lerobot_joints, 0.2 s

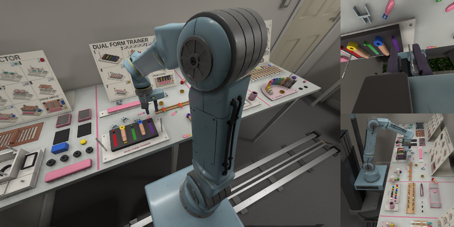R joints -4 10 11 114 -22 83 -10, 400 97 91, -23 0 -97, 1 -100 0, 30. Torso joints 296. Base. Camera 12 154 502, 61 -25 -75, -38 -92 0
{"j1.pos": -4.3, "j2.pos": 9.5, "j3.pos": 11.3, "j4.pos": 113.6, "j5.pos": -22.1, "j6.pos": 82.8, "j7.pos": -9.7, "grip.pos": 42, "t1.pos": 296.4, "forward.pos": 0.0, "left.pos": 0.0, "turn_left.pos": 0.0}

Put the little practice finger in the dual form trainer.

{"j1.pos": 1.8, "j2.pos": 11.5, "j3.pos": 7.6, "j4.pos": 112.8, "j5.pos": -26.5, "j6.pos": 89.6, "j7.pos": -21.2, "grip.pos": 43, "t1.pos": 296.4, "forward.pos": 0.0, "left.pos": 0.0, "turn_left.pos": 0.0}
